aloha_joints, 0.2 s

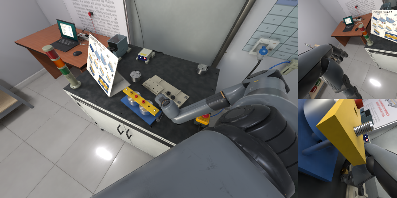R joints 25 77 -84 116 -17 -61 88, 450 -321 20, 15 -42 -89, 99 11 11, 7, tips 17 29 124, 25 62 125, 6 44 75, -13 41 66. L joints -1 92 48 121 97 -98 32, 429 392 552, 0 0 -100, -100 0 0, 96, tips 17 13 122, 29 -106 123, 6 -107 125, -18 -107 121. Torso joints 810. Base. Head -28 54. Camera 114 -35 674, 51 -28 -81, -48 -88 0
[-0.012, 1.606, 0.840, 2.104, 1.690, -1.712, 0.563, 1.00, 0.017, 0.013, 0.122, 0.029, -0.106, 0.123, 0.006, -0.107, 0.125, -0.018, -0.107, 0.121, 0.445, 1.335, -1.466, 2.032, -0.302, -1.069, 1.534, 0.07, 0.017, 0.029, 0.124, 0.025, 0.062, 0.125, 0.006, 0.044, 0.075, -0.013, 0.041, 0.066, 0.810, 0.000, 0.000, 0.000, -0.495, 0.947]

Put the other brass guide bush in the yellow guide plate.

[-0.012, 1.606, 0.839, 2.103, 1.690, -1.711, 0.562, 1.00, 0.017, 0.013, 0.122, 0.029, -0.106, 0.123, 0.006, -0.107, 0.125, -0.018, -0.107, 0.121, 0.445, 1.335, -1.466, 2.032, -0.302, -1.068, 1.534, 0.00, 0.018, 0.037, 0.122, 0.024, 0.054, 0.122, 0.006, 0.044, 0.073, -0.013, 0.041, 0.065, 0.810, 0.000, 0.000, 0.000, -0.496, 0.947]
